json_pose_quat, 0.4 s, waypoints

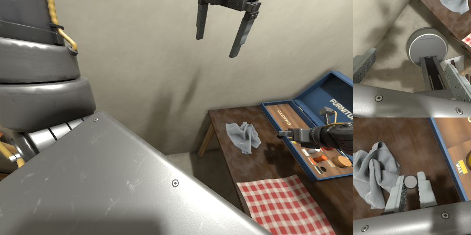R 577 -214 125, 42 28 -86, 54 -84 0, 19. L 440 149 452, 0 0 -100, -34 -94 0, 110. Head 35 55. Camera 109 41 589, 47 33 -82, 57 -82 0
{"right": {"position": [0.577, -0.214, 0.125], "rotation": [0.075, -0.926, -0.271, -0.251], "gripper": 0.019}, "left": {"position": [0.440, 0.149, 0.452], "rotation": [0.000, -0.985, 0.172, 0.000], "gripper": 0.110}, "head": [0.610, 0.960]}

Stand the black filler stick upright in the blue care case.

{"right": {"position": [0.573, -0.302, 0.125], "rotation": [0.067, -0.931, -0.254, -0.252], "gripper": 0.014}}
